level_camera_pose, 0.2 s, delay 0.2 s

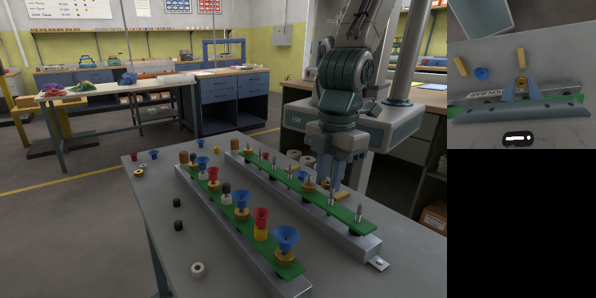R 207 275 443, 0 100 -1, 44 0 -90, 24. Base. Camera 326, -1 40 92, 100 4 0
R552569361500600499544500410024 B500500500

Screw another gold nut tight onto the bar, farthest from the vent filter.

R552551353500600499595500468019
